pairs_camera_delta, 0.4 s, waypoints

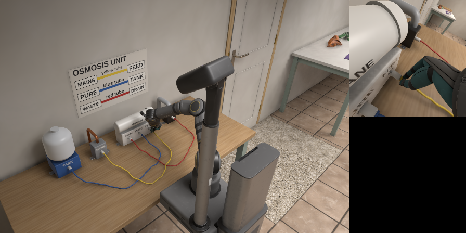R -134 89 1691, -40 66 64, 73 -20 66, 0, tips 13 29 105, 14 42 105, 6 37 59. Base. Camera 1074, 2 -83 -56

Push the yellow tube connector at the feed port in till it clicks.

position x=-7 y=-5 z=+3 rotation rx=+0.1 ry=-0.1 rz=+0.0 grip=+1 thumb thumb_x=+3 thumb_y=+31 thumb_z=-14 index index_x=+6 index_y=-28 index_z=-17 middle middle_x=+0 middle_y=+0 middle_z=-4
